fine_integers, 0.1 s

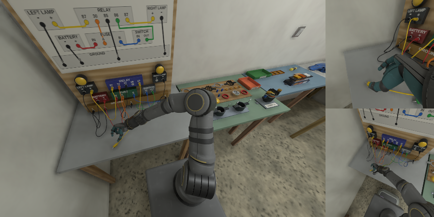R 380 325 81, -40 51 -76, 79 61 -1, 25, tips 13 13 104, 13 66 105, 6 36 62. Base. Head -15 48. Camera 16 139 669, 65 -17 -74, -26 -97 0
37971,32462,8148,-10904,-22186,-3961,2549,1288,1284,10439,1311,6577,10503,552,3609,6217,0,0,0,-2602,8390

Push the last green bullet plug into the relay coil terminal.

37333,32499,4507,-10917,-22013,-4093,2534,1324,1319,10425,1315,6581,10501,554,3609,6228,7,4,0,-2591,8386
